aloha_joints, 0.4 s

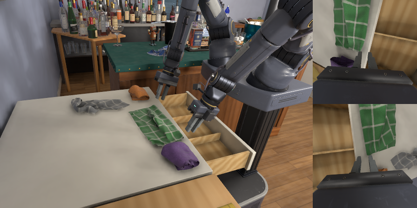R joints -32 62 -37 125 -39 -25 -36, 430 -137 829, 37 14 -92, 93 -5 37, 22. L joints 19 54 18 125 -135 29 31, 429 149 828, 37 -14 -92, -93 -6 -36, 18. Torso joints 583. Base. Camera 837 680 1301, -37 -79 -49, -91 41 4
[0.329, 0.935, 0.310, 2.177, -2.351, 0.512, 0.540, 0.16, -0.566, 1.081, -0.651, 2.174, -0.677, -0.442, -0.620, 0.20, 0.583, 0.000, 0.000, 0.000]

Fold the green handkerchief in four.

[0.123, 0.782, 0.119, 2.167, -1.954, 0.281, 0.276, 0.16, -0.421, 0.864, -0.473, 2.164, -0.911, -0.161, -0.524, 0.20, 0.583, 0.000, 0.000, 0.000]
